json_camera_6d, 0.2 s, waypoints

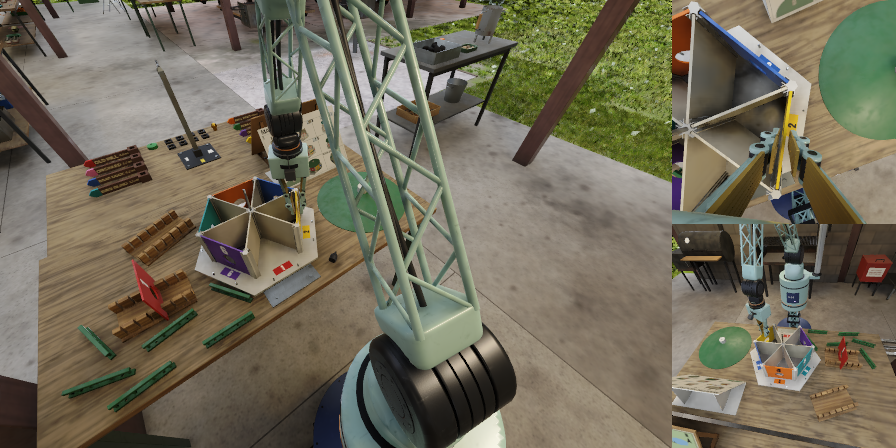R -146 -63 960, 0 67 74, 99 -9 9, 18. Base. Camera 848, 0 -67 -74
{"arm": {"position": [-0.146, -0.063, 0.960], "rotation": [-0.126, -0.737, 0.664, 0.992, -0.090, 0.088], "gripper": 0.018}, "base": [0.000, 0.000, 0.000]}

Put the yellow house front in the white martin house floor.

{"arm": {"position": [-0.146, -0.063, 0.960], "rotation": [-0.126, -0.738, 0.663, 0.992, -0.091, 0.088], "gripper": 0.018}, "base": [0.000, 0.000, 0.000]}
